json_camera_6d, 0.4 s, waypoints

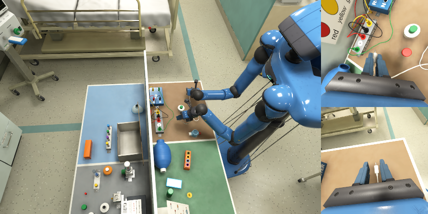R 241 -146 1643, -13 -28 95, 99 -9 11, 32. L 132 76 1398, -53 27 80, 82 -7 57, 13. Base. Camera 1338, 4 -55 -83
{"right": {"position": [0.241, -0.146, 1.643], "rotation": [-0.056, -0.956, -0.287, 0.990, -0.091, 0.111], "gripper": 0.032}, "left": {"position": [0.132, 0.076, 1.398], "rotation": [-0.208, -0.961, 0.183, 0.820, -0.069, 0.568], "gripper": 0.013}, "base": [0.000, 0.000, 0.000]}

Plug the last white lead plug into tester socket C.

{"right": {"position": [0.240, -0.120, 1.682], "rotation": [-0.041, -0.959, -0.281, 0.992, -0.074, 0.106], "gripper": 0.032}, "left": {"position": [0.132, 0.076, 1.398], "rotation": [-0.208, -0.961, 0.183, 0.820, -0.070, 0.568], "gripper": 0.000}, "base": [0.000, 0.000, 0.000]}
